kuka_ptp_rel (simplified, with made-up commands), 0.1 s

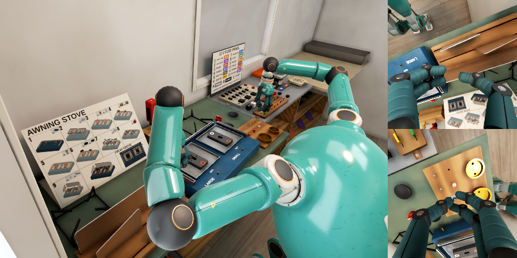R joints 120 89 -77 105 -74 93 53, 498 -310 134, -2 1 -100, -99 16 2, 0, tips 0 -6 145, 12 13 147, -12 0 143. L joints 148 120 -87 125 -62 110 116, 331 391 224, 0 0 -100, 25 97 0, 20, tips 0 19 129, 12 -18 131, -12 -18 131. Torso joints 346. Base. Camera -137 725 752, 62 -56 -55, -64 -76 5

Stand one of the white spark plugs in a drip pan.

R: PTP_REL {A1 0.68, A2 -2.92, A3 0.13, A4 0.37, A5 0.24, A6 -0.17, A7 3.85}
L: PTP_REL {A1 -0.04, A2 0.02, A3 -0.06, A4 0.02, A5 -0.04, A6 -0.06, A7 -0.04}
L: GRIP(20.5)
